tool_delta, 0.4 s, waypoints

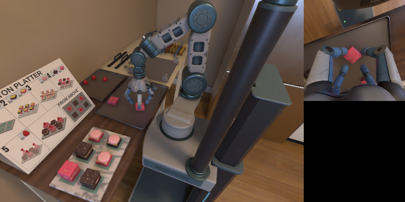R -40 585 666, 0 100 0, -100 0 -8, 60, tips 0 -40 158, 39 0 157, 0 39 158, -39 0 157. Base. Camera 645, 3 66 75, 100 -5 0

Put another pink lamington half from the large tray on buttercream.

R493496502500499500499t500500500i500500500m500500500r500500500 B500500500
